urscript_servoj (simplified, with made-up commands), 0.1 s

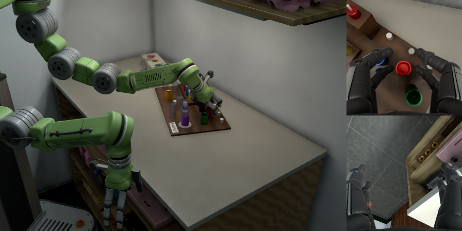R joints 4 9 71 28 127 138 33, 580 -236 840, 0 0 -100, 0 100 0, 126, tips 18 -74 147, 18 74 147, -18 74 147, -18 -74 147. L joints 3 31 31 46 117 104 -69, 710 360 856, 29 53 -80, 87 -49 0, 40, tips 18 28 146, 18 -28 147, -18 -28 147, -18 28 147. Torso joints 606. Base. Camera 920 -890 1556, -25 83 -51, 96 28 -1
right: servoj([0.0770, 0.1549, 1.2426, 0.4894, 2.2222, 2.4132, 0.5745])
right: rq_move(0)
right: set_thumb([0.018, -0.074, 0.147])
right: set_index([0.018, 0.074, 0.147])
right: set_middle([-0.018, 0.074, 0.147])
right: set_ring([-0.018, -0.074, 0.147])
left: servoj([0.0555, 0.5423, 0.5396, 0.7950, 2.0378, 1.8125, -1.2019])
left: rq_move(175)
left: set_thumb([0.018, 0.028, 0.146])
left: set_index([0.018, -0.028, 0.147])
left: set_middle([-0.018, -0.028, 0.147])
left: set_ring([-0.018, 0.028, 0.147])
set_torso([0.606])
set_base([0.000, 0.000, 0.0000])

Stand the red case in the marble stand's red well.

left: rq_move(195)
left: set_thumb([0.018, 0.023, 0.146])
left: set_index([0.018, -0.023, 0.147])
left: set_middle([-0.018, -0.023, 0.147])
left: set_ring([-0.018, 0.023, 0.147])
set_base([0.000, 0.000, -0.0005])
